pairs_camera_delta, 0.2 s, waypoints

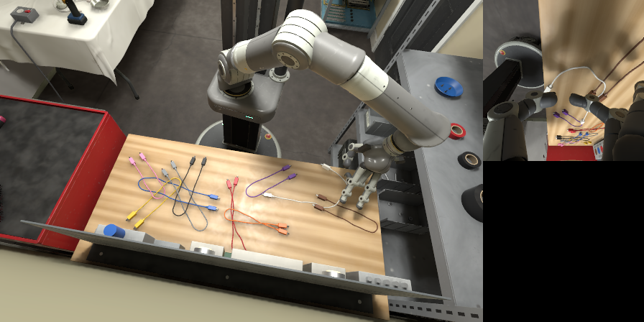R 367 35 840, -38 42 82, -10 87 -49, 19, tips 0 -23 157, 30 124 157, 0 20 160, -30 116 164. Base. Camera 1666, 3 -46 -89

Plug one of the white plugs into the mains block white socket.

position x=-7 y=-6 z=+13 rotation rx=+0.4 ry=+4.1 rz=+14.2 grip=+1 thumb thumb_x=+0 thumb_y=+0 thumb_z=+0 index index_x=+0 index_y=+0 index_z=+0 middle middle_x=+0 middle_y=+0 middle_z=+0 ring ring_x=+0 ring_y=+5 ring_z=-4 | base forward=+0 left=+0 turn_left=+0.0
